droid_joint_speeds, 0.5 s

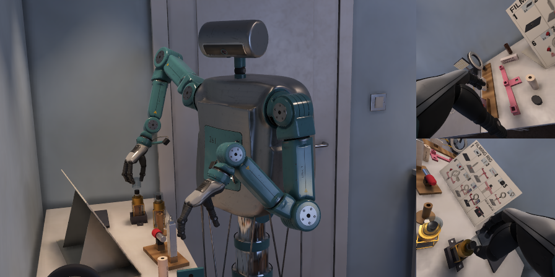R joints 26 121 -88 133 -62 -15 144, 207 -451 173, 0 0 -100, 99 15 0, 29, tips 15 24 124, 24 67 125, 6 68 125. L joints 4 13 -13 144 3 -105 19, 359 201 207, 0 0 -100, -100 0 0, 96, tips 15 12 123, 21 -106 124, 4 -106 125. Torso joints 402. Base. Camera 1110 1307 735, -57 -80 -20, -81 59 -3

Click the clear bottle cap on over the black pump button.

[-0.04, -0.08, -0.01, -0.04, 0.03, -0.06, -0.05, 0.86, 0.000, 0.000, 0.000, 0.000, 0.000, 0.000, 0.000, 0.000, 0.000, 0.00, 0.00, 0.00, 0.00, 0.00, 0.00, 0.00, 0.00, 0.000, 0.000, 0.000, 0.000, 0.000, 0.000, 0.000, 0.000, 0.000, 0.000, 0.000, 0.000, 0.000]
